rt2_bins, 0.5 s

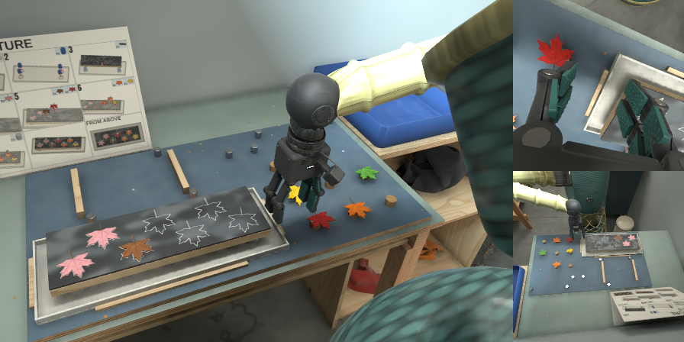R 528 -122 92, 7 2 -100, -2 100 2, 63. Camera 26 230 649, 69 -37 -62, -44 -89 4

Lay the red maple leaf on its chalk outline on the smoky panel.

0 121 77 111 128 127 134 111
